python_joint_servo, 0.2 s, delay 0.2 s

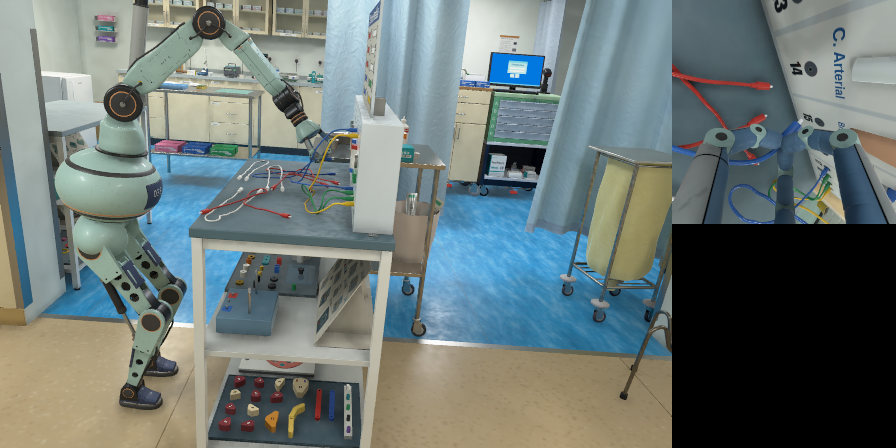R joints -14 32 98 -73 24 130, 640 69 960, 60 -23 -77, 42 -73 54, 2, tips 0 -10 133, 5 3 129, -8 6 133. Torso joints 274. Base. Camera 658 -1708 1336, 2 94 -33, 100 0 7
arm.servo_j([-0.245, 0.563, 1.703, -1.274, 0.423, 2.276])
arm.gripper.move(0.002)
arm.move_thumb(0.000, -0.010, 0.133)
arm.move_index(0.005, 0.003, 0.129)
arm.move_middle(-0.008, 0.006, 0.133)
torso.move(0.274)
base.move(0.000, 0.000, 0.000)

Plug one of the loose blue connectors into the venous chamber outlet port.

arm.servo_j([-0.219, 0.642, 1.722, -1.614, 0.703, 2.434])
arm.gripper.move(0.000)
arm.move_thumb(0.000, -0.001, 0.126)
arm.move_index(-0.002, -0.001, 0.124)
arm.move_middle(0.006, -0.003, 0.122)
